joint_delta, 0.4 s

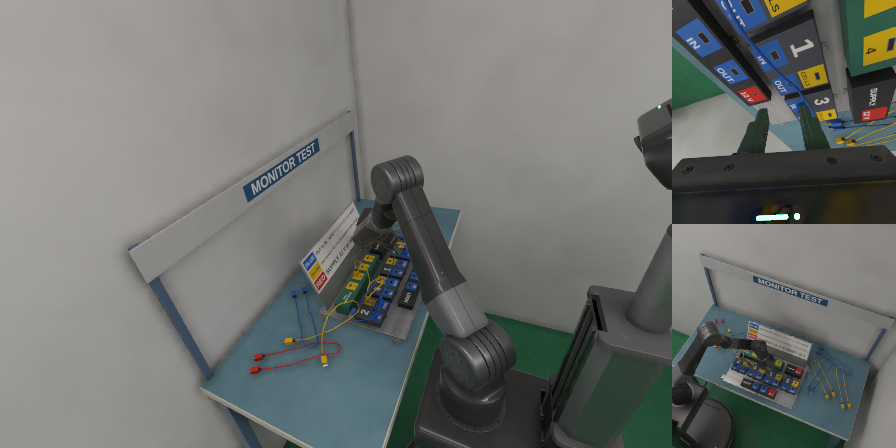R joints 38 49 86 -41 47 100, 409 -472 132, -23 -43 -87, 94 -34 -7, 35. Torso joints 509. Base. Camera 67 501 920, 44 -73 -52, -89 -45 -13

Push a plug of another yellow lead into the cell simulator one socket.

R476483387854695378500 B500500500
